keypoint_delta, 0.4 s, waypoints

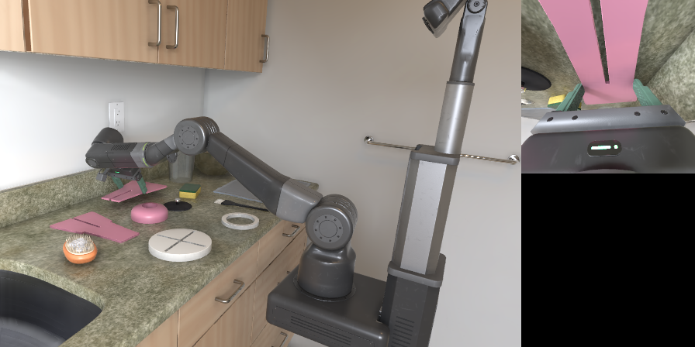R -437 436 1357, 17 83 52, -95 0 31, 91. Base. Camera 479, 2 25 97, 100 -8 0

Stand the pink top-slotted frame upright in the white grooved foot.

R580396448466534423485536414 B500500500
